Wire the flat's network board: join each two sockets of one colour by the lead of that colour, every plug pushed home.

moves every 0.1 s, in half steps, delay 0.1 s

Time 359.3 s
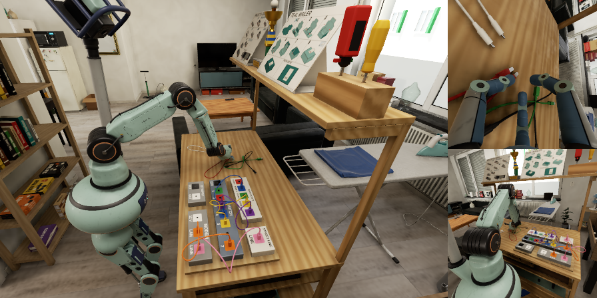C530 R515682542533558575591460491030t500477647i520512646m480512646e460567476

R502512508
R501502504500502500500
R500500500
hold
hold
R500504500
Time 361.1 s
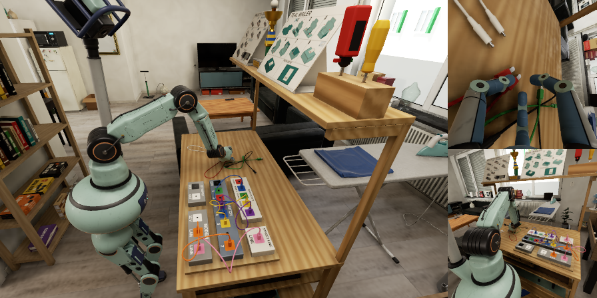C530 R515685543534557574591460490030t500477646i520512646m480512646e461570477

R505502497500498498500t500499501
R509506496
R513508495
R515510494
R513510493t500501499
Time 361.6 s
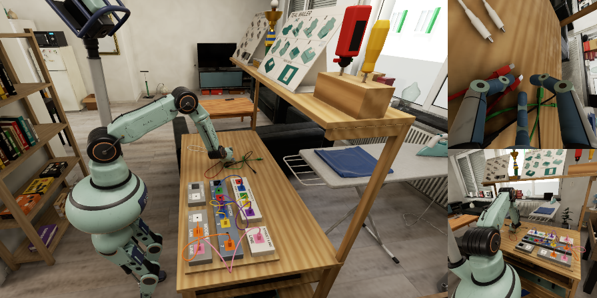C530 R517686542534557575591459490030t500476647i520512646m480512646e463572476

R513508493
R513506495
Rm499500501
R500502500
hold
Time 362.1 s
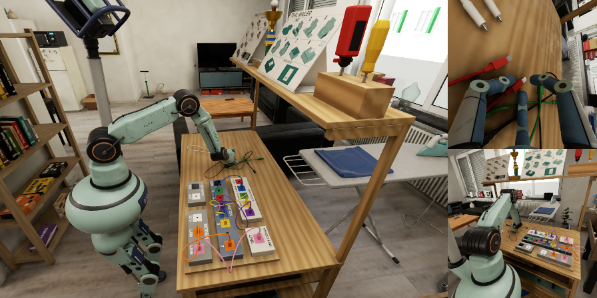C530 R520688541534557575591459490028t500477646i520512646m482511646e464574475

Rm497500501
hold
Rt500499501
Rt500502501i497498501m500499501
R500506500t500502500i496498499m503497499
R500510500t500504498i494496497m506496497
Rt500505498i493496497m508495497
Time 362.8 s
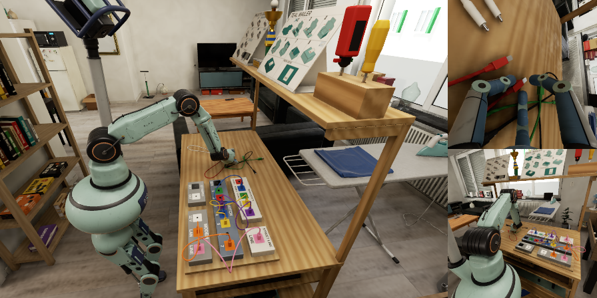C530 R520688541534557575590459490024t500480646i517510646m484511646e464574475

R499508502t500504499
Rm503496499
hold
Rt500501500i499499500m502496499
Rt500502500i499499500
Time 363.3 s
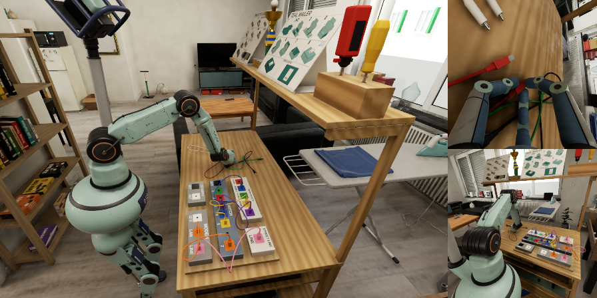C530 R520689541534557575591459490012t500485645i511507644m490509644e464575475

hold
Ri499499500m502496499
Ri499499500
R500502500t500502500m503495499
R500496500i499499499
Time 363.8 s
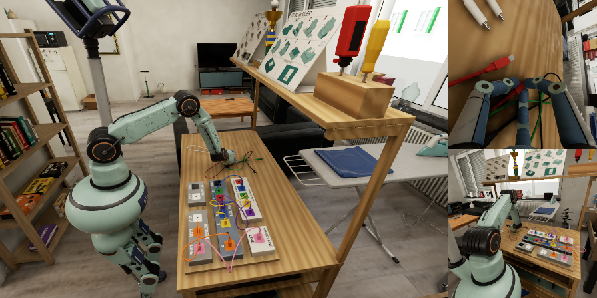C530 R520689541534557575591459490010t500485645i510505644m490509645e464575475

R500488502t500503499m503495498
R500476502t500503499i499500500m502496498
R498470500t500502499i501501501m500497499
R498478500i502501502
R500490500
